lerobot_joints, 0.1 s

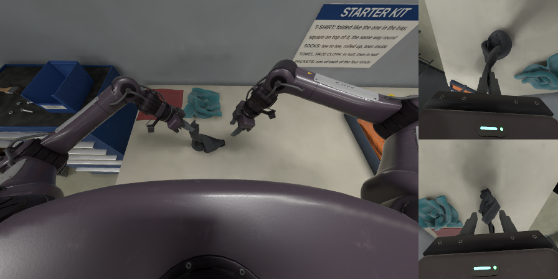R joints 75 48 -85 107 -71 -1 56, 446 -108 179, 0 33 -95, -100 -1 0, 51. L joints 43 47 -50 104 -73 -1 67, 444 81 179, -1 -60 -80, 90 35 -27, 4. Torso joints 844. Base. Head 0 63. Camera 119 0 714, 45 0 -89, 0 -100 0
{"right_j1.pos": 74.7, "right_j2.pos": 47.9, "right_j3.pos": -85.0, "right_j4.pos": 106.7, "right_j5.pos": -70.7, "right_j6.pos": -1.2, "right_j7.pos": 55.9, "right_grip.pos": 46, "left_j1.pos": 42.9, "left_j2.pos": 47.4, "left_j3.pos": -50.2, "left_j4.pos": 104.0, "left_j5.pos": -72.8, "left_j6.pos": -1.2, "left_j7.pos": 66.7, "left_grip.pos": 4, "t1.pos": 843.9, "forward.pos": 0.0, "left.pos": 0.0, "turn_left.pos": 0.0, "pan.pos": -0.1, "tilt.pos": 63.0}

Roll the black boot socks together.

{"right_j1.pos": 74.5, "right_j2.pos": 48.5, "right_j3.pos": -84.9, "right_j4.pos": 106.7, "right_j5.pos": -70.3, "right_j6.pos": -0.8, "right_j7.pos": 55.3, "right_grip.pos": 46, "left_j1.pos": 46.6, "left_j2.pos": 48.5, "left_j3.pos": -53.3, "left_j4.pos": 105.0, "left_j5.pos": -72.9, "left_j6.pos": -0.6, "left_j7.pos": 59.8, "left_grip.pos": 6, "t1.pos": 844.1, "forward.pos": 0.0, "left.pos": -0.1, "turn_left.pos": 0.0, "pan.pos": 0.0, "tilt.pos": 63.0}
